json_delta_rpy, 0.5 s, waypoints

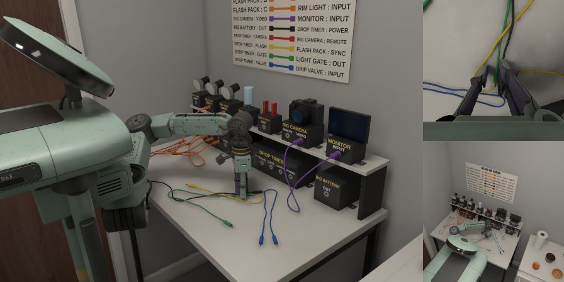R 637 17 26, 0 0 -100, 50 87 0, 22. Base. Camera 4 -787 630, 50 78 -37, 83 -56 -6

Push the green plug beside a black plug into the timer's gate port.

{"arm": {"position": {"x": -0.5, "y": -10.5, "z": -3.3}, "rotation": {"roll": -0.3, "pitch": 0.1, "yaw": -4.6}}, "base": {"forward": 0.0, "left": 0.3, "turn_left": 0.0}}
